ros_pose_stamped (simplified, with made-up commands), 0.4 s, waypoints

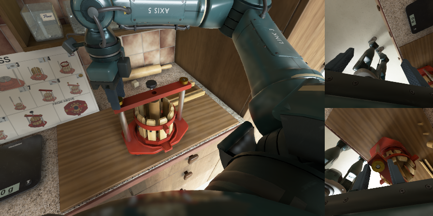R 405 -143 1145, 1 0 -100, 75 -66 1, 40. L 282 281 1244, 0 0 -100, 65 -76 0, 110. Base. Head -38 45. Camera 94 -50 1410, 56 -44 -70, -61 -79 0
right_pose: {position: {x: 0.4049, y: -0.1430, z: 1.1455}, orientation: {x: 0.910, y: 0.415, z: 0.003, w: 0.002}}
right_gripper: {position: 0.0401}
left_pose: {position: {x: 0.2818, y: 0.2808, z: 1.2443}, orientation: {x: -0.939, y: -0.345, z: 0.000, w: 0.001}}
left_gripper: {position: 0.1100}
base: {forward: 0.0000, left: 0.0000, turn_left: 0.000}
head: {pan: -0.661, tilt: 0.779}

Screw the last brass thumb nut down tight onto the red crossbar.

right_pose: {position: {x: 0.4050, y: -0.1420, z: 1.1457}, orientation: {x: 0.911, y: 0.413, z: 0.003, w: 0.003}}
right_gripper: {position: 0.0301}
left_pose: {position: {x: 0.2822, y: 0.2802, z: 1.2440}, orientation: {x: -0.939, y: -0.343, z: 0.002, w: 0.001}}
base: {forward: 0.0007, left: -0.0001, turn_left: 0.000}
